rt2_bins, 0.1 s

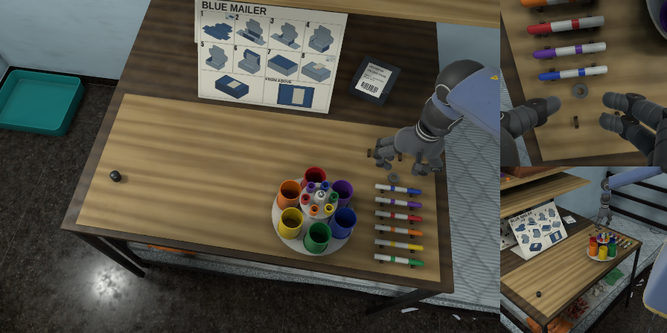R 725 -600 866, 0 1 -100, 34 94 1, 52, tips 0 -42 170, 15 33 160, -15 31 161. Base. Camera 268 -207 1797, 44 1 -90, 0 -100 -1

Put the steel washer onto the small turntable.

0 128 128 128 128 128 128 190 128 131 129 128 128 128 128 128 128 128 128 128
